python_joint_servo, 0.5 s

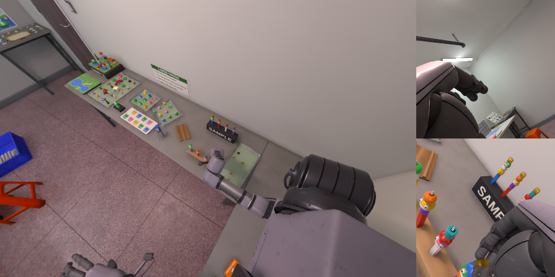R joints -16 -2 103 -35 -71 68, 348 -345 164, 0 1 -100, 47 -88 -1, 8, tips 15 36 124, 22 59 125, 5 58 126, -12 43 56, -28 40 51. L joints -26 8 136 136 31 -134, 443 258 384, 75 26 -61, -59 -16 -79, 96, tips 15 12 123, 26 -105 124, 5 -106 125, -16 -106 122, -40 -102 103. Torso joints 666. Base. Camera 197 -55 983, 28 -42 -87, -83 -55 0
right.servo_j([-0.271, -0.041, 1.799, -0.617, -1.243, 1.183])
right.gripper.move(0.008)
right.move_thumb(0.015, 0.036, 0.124)
right.move_index(0.022, 0.059, 0.125)
right.move_middle(0.005, 0.058, 0.126)
right.move_ring(-0.012, 0.043, 0.056)
right.move_little(-0.028, 0.040, 0.051)
left.servo_j([-0.449, 0.142, 2.376, 2.369, 0.549, -2.338])
left.gripper.move(0.096)
left.move_thumb(0.015, 0.012, 0.123)
left.move_index(0.026, -0.105, 0.124)
left.move_middle(0.005, -0.106, 0.125)
left.move_ring(-0.016, -0.106, 0.122)
left.move_little(-0.040, -0.102, 0.103)
torso.move(0.666)
base.move(0.000, 0.000, 0.000)

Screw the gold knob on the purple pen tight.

right.servo_j([-0.005, -0.079, 1.539, -0.679, -1.785, 1.921])
right.gripper.move(0.000)
right.move_thumb(0.017, 0.046, 0.121)
right.move_index(0.022, 0.054, 0.123)
right.move_middle(0.005, 0.051, 0.122)
right.move_little(-0.028, 0.041, 0.051)
left.servo_j([-0.449, 0.145, 2.376, 2.372, 0.550, -2.337])
